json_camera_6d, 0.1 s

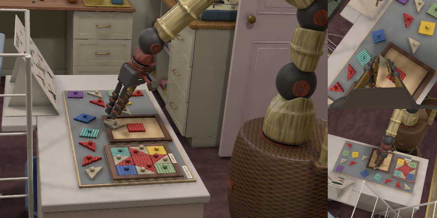R -157 3 1800, -43 75 49, 61 -16 78, 26. Camera 795, 8 -92 -39
{"arm": {"position": [-0.157, 0.003, 1.800], "rotation": [-0.666, -0.636, 0.389, 0.607, -0.159, 0.778], "gripper": 0.026}}

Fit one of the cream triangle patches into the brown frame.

{"arm": {"position": [-0.157, 0.005, 1.801], "rotation": [-0.666, -0.636, 0.389, 0.607, -0.160, 0.778], "gripper": 0.026}}
